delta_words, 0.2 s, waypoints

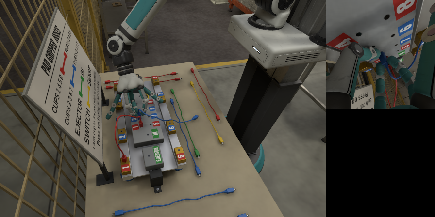R -91 557 506, 26 78 -57, 30 -63 -72, 22, tips 0 -15 143, 110 -36 132, 14 16 147, -13 16 147, -110 -36 132. Base. Camera 668, 1 73 69, 100 -1 0

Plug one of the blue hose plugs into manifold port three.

R down 2 tipaway 0 open 14t500484505i503499497m499505499r500503500l497499497 B500500500
